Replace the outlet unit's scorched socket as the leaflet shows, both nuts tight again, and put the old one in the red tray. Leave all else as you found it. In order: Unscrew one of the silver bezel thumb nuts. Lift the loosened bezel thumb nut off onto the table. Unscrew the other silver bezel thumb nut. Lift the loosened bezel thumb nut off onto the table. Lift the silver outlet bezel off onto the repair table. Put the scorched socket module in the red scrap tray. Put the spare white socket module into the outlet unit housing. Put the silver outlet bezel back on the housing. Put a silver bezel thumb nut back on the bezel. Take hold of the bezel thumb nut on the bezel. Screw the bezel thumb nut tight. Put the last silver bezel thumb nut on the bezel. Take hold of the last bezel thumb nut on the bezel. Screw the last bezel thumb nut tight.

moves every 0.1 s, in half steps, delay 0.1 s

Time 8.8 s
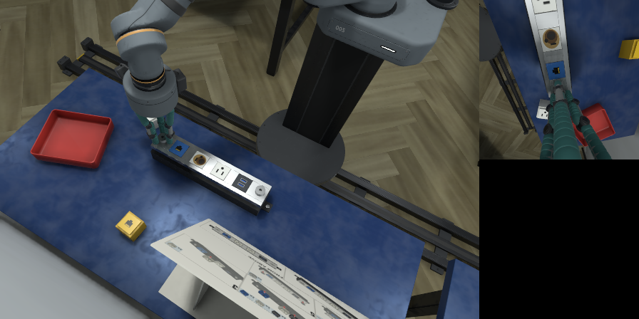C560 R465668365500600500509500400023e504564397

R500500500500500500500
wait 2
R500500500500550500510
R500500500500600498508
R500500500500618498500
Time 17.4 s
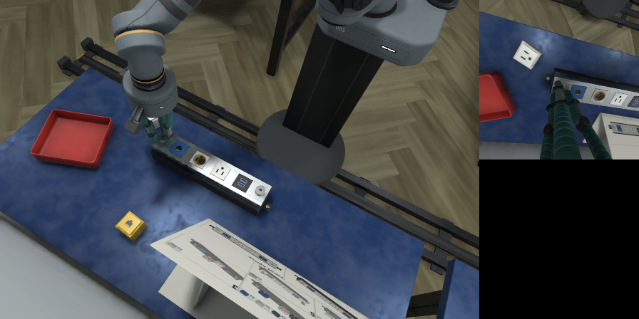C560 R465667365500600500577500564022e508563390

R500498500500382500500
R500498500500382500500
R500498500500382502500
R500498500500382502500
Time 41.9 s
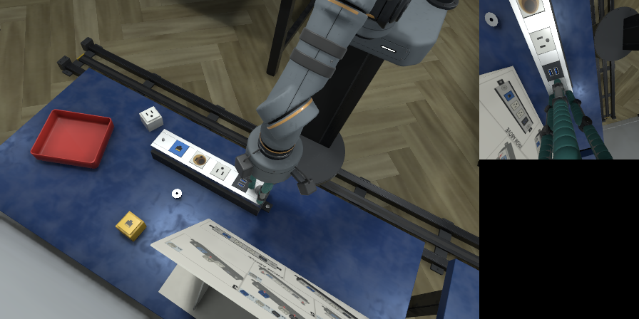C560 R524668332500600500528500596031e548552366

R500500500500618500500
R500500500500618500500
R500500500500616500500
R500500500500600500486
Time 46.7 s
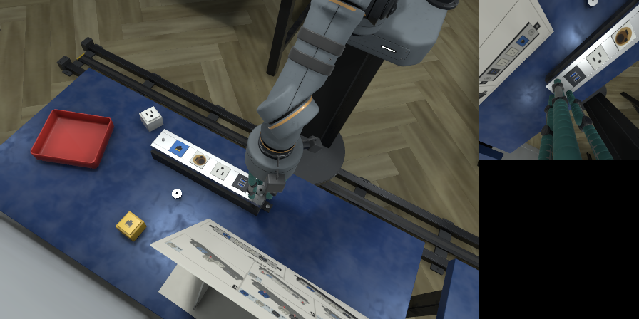C560 R524668331500600500425500567031e546552366

R500500500500618500500
R500500500500618500500
R500500500500618500500
R500500500500618500500
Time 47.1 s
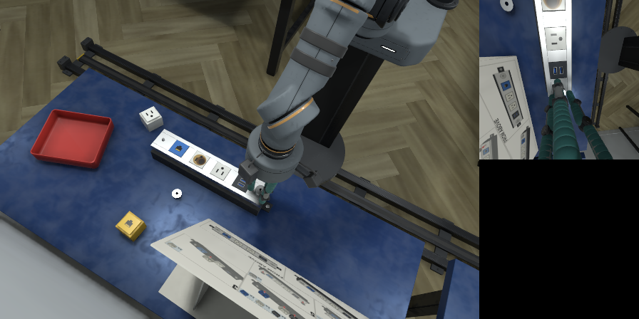C560 R524668332500600500506500600031e548552366

R500500500500616500500
R500500500500616500500
R500500500500618500500
R500500500500618500500
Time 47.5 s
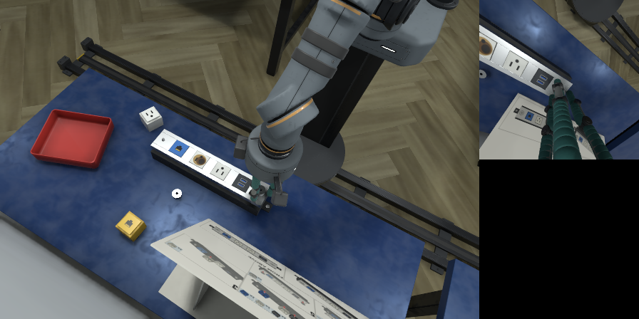C560 R524668332501600500581499558031e550553366

R500500500500602500486
R500500500500518502500
R500500500500430502500
R500500500500388502500
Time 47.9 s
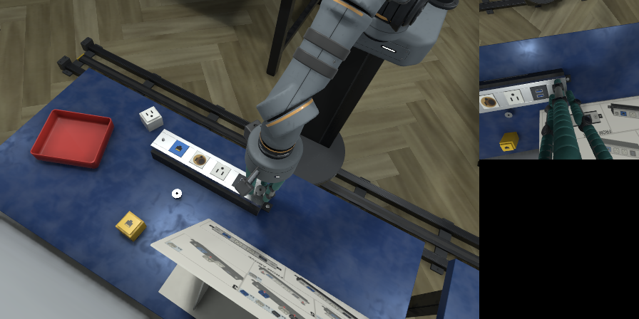C560 R524668331500600500597500524025e551554366

R500500500500382500500
R500500500500382500500
R500500500500382500500
R500498500500382500500
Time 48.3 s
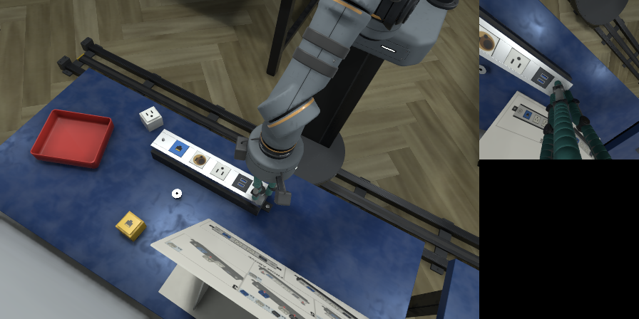C560 R524668332500600500543500590023e549552366

R500498500500382502500
R500498500500382502500
R500498500500382502500
R500498500502382500500
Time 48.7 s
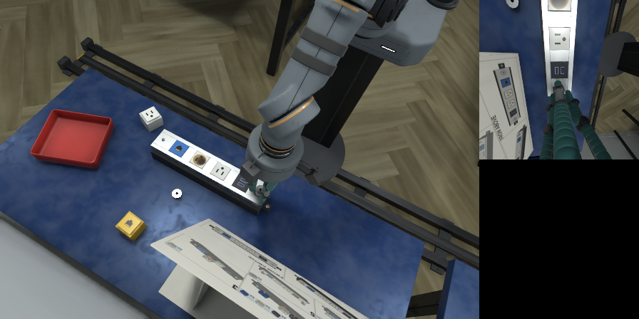C560 R524668332500600500456500590023e547551367

R500498500502382502500
R500498500500382502500
R500498500500382500500
R500498500500384500500
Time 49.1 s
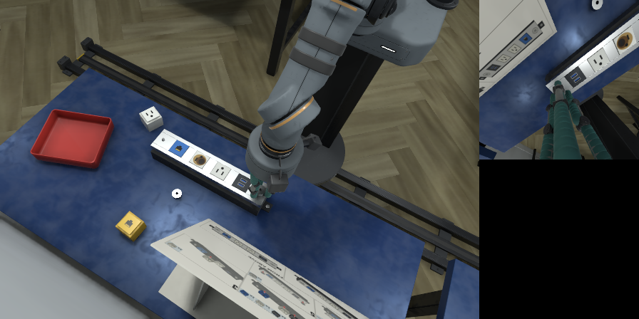C560 R524668332500600500402500522023e545551367

R500498500500382500500
R500498500500382502500
R502498500500382502500
R502496500500382502500
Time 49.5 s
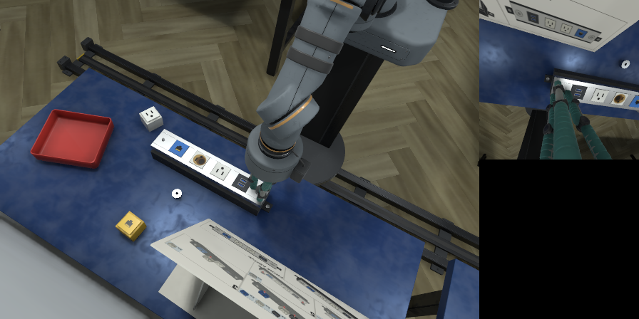C560 R524668332500600500422500438023e543551368

R502496500500382502500
R502496500500382502500
R502496500500382500500
R502496500500382500500
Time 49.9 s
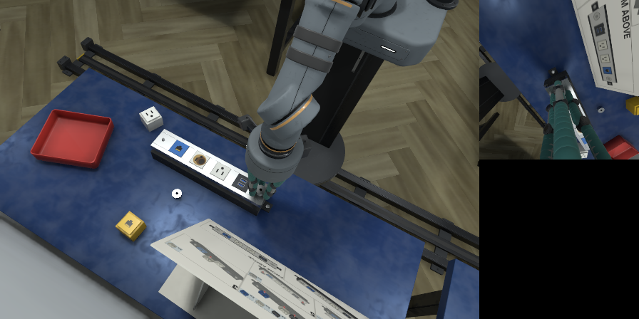C560 R524668332500600500500500400023e542552370

R502496500500390502500
R502496500500432502500
hold
hold
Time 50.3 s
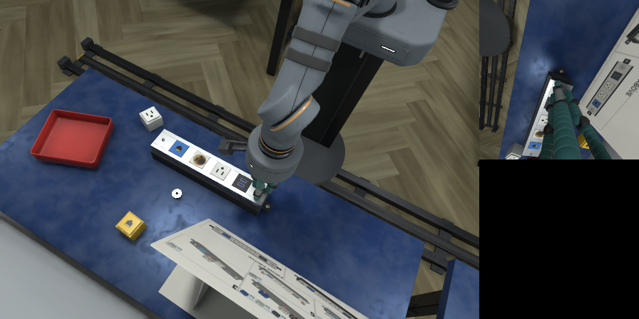C560 R524668332500600500560500420023e541552370

hold
R502498500498550500510
R502500500498600498508
R502500500500618498500
